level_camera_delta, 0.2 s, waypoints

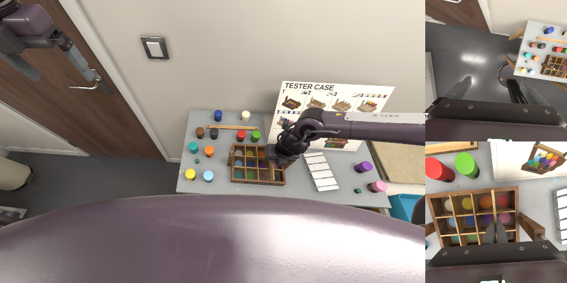R 249 652 258, 1 99 11, 100 0 -7, 3. L -333 255 301, 0 100 0, 100 0 0, 110. Base. Head 0 62. Camera 728, 0 88 47, 100 0 0

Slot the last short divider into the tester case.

R500504499499500500497 L500500500 B500500500 E500500
